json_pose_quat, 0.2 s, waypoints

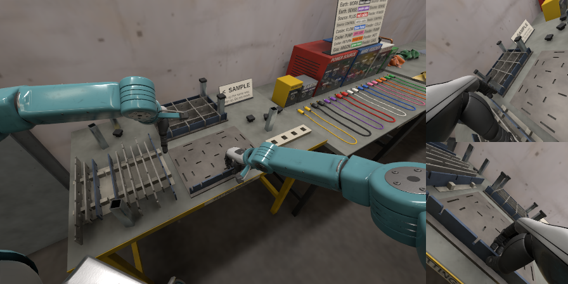R 547 101 46, 7 9 -99, 65 75 11, 13, tips 15 33 124, 21 61 125, 5 60 125. L 463 311 225, 0 0 -100, -87 -50 0, 96, tips 15 12 123, 21 -106 124, 4 -106 126. Base. Head 20 44. Camera 118 28 606, 68 24 -70, 33 -94 0
{"right": {"position": [0.547, 0.101, 0.046], "rotation": [0.015, 0.351, 0.935, 0.054], "gripper": 0.013, "thumb": [0.015, 0.033, 0.124], "index": [0.021, 0.061, 0.125], "middle": [0.005, 0.060, 0.125]}, "left": {"position": [0.463, 0.311, 0.225], "rotation": [0.001, 0.866, -0.501, 0.001], "gripper": 0.096, "thumb": [0.015, 0.012, 0.123], "index": [0.021, -0.106, 0.124], "middle": [0.004, -0.106, 0.126]}, "base": [0.000, 0.000, 0.000], "head": [0.341, 0.769]}

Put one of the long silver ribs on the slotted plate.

{"right": {"position": [0.544, 0.082, 0.073], "rotation": [0.011, 0.347, 0.936, 0.051], "thumb": [0.015, 0.033, 0.125], "index": [0.020, 0.061, 0.125]}, "left": {"position": [0.463, 0.311, 0.226], "thumb": [0.015, 0.012, 0.124], "middle": [0.004, -0.105, 0.125]}, "head": [0.344, 0.769]}
